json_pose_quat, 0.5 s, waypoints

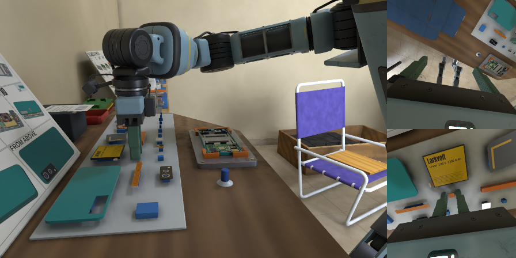R 597 -281 14, 0 0 -100, -26 -96 0, 22. L 500 73 284, 0 0 -100, 0 -100 0, 110. Base. Camera 669 261 226, -33 -90 -30, -94 35 -1
{"right": {"position": [0.597, -0.281, 0.014], "rotation": [0.002, 0.991, -0.133, -0.001], "gripper": 0.022}, "left": {"position": [0.500, 0.073, 0.284], "rotation": [0.000, 1.000, 0.000, 0.000], "gripper": 0.110}, "base": [0.000, 0.000, 0.000]}

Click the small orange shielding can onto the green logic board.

{"right": {"gripper": 0.015}}
